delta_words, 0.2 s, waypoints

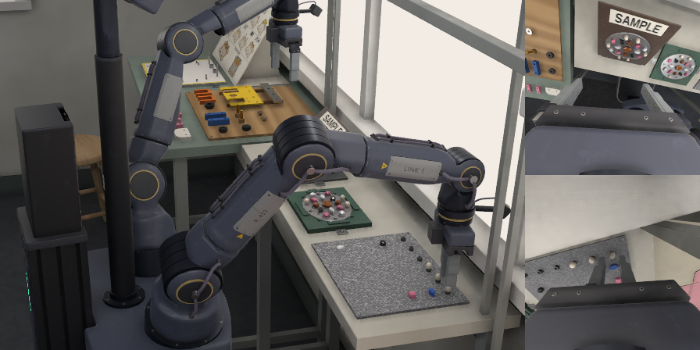R 364 815 1348, 0 100 -1, 7 -1 -100, 24. L 59 598 1988, 0 100 0, 37 0 -93, 110. Base. Camera 857, 0 41 91, 100 -1 0

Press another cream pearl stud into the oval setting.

R down 7 away 1 L right 0 B500500500
